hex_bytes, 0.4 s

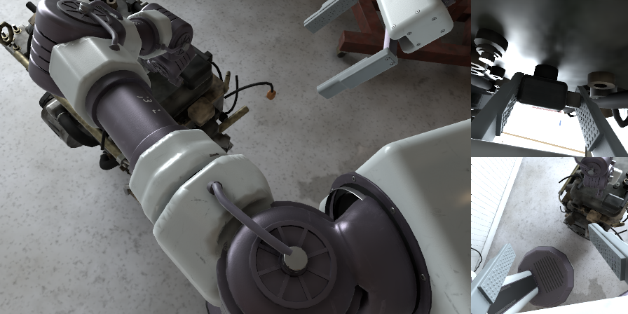R 145 359 303, -62 78 -9, -5 8 100, 104. L -202 721 569, -54 67 51, -69 0 -72, 67. Camera 1416, 8 92 39, 100 -8 0

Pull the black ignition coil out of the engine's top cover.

8008008008008008000008077FF8067FD7F87FF3BD
